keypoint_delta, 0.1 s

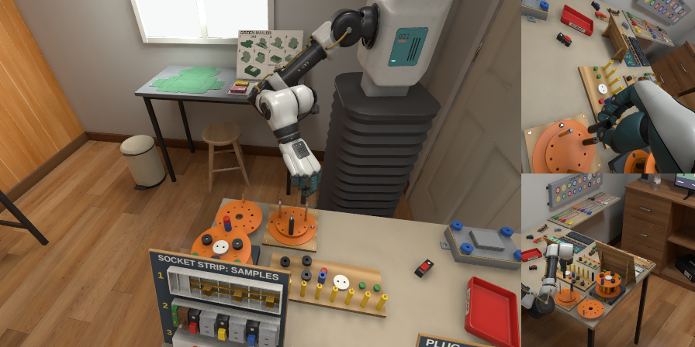R 99 496 514, -1 100 0, 54 0 -84, 7, tips 15 35 124, 24 56 126, 6 58 125, -10 43 56, -22 41 51. Base. Camera 685, -2 65 76, 100 4 0

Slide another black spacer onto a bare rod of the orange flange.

R513511522506500495499500506t500507498i499496499m500496498r500500500l501500501 B500500500
